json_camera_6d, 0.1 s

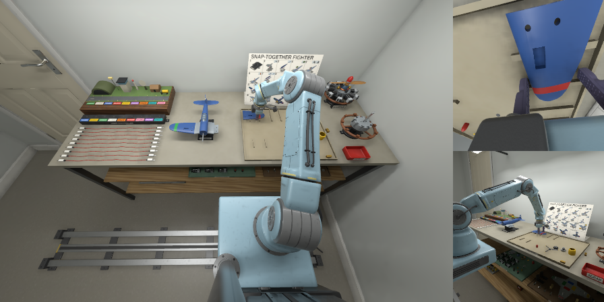R 191 -210 952, 0 53 85, -5 -85 53, 72. Base. Camera 722, 0 -53 -85
{"arm": {"position": [0.191, -0.210, 0.952], "rotation": [-0.999, 0.044, -0.026, -0.051, -0.849, 0.526], "gripper": 0.072}, "base": [0.000, 0.000, 0.000]}

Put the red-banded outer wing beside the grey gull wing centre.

{"arm": {"position": [0.191, -0.207, 0.956], "rotation": [-0.999, 0.044, -0.026, -0.051, -0.849, 0.525], "gripper": 0.072}, "base": [0.000, 0.000, 0.000]}
